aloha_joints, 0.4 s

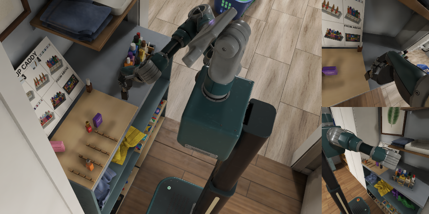R joints 51 62 -83 134 18 -89 119, 426 -186 156, 14 16 -98, 77 -63 1, 10, tips 15 33 124, 24 58 126, 6 58 125, -10 41 57, -21 41 52. Torso joints 867. Base. Camera 42 571 1321, 15 -52 -84, -93 -36 6
[0.886, 1.080, -1.456, 2.335, 0.321, -1.547, 2.085, 0.11, 0.015, 0.033, 0.124, 0.024, 0.058, 0.126, 0.006, 0.058, 0.125, -0.010, 0.041, 0.057, -0.021, 0.041, 0.052, 0.867, 0.000, 0.000, 0.000]

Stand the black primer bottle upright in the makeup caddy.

[0.956, 1.368, -1.337, 2.367, 0.518, -1.353, 1.913, 0.00, 0.017, 0.046, 0.121, 0.022, 0.048, 0.123, 0.006, 0.054, 0.123, -0.011, 0.043, 0.055, -0.021, 0.041, 0.052, 0.867, 0.000, 0.000, 0.000]
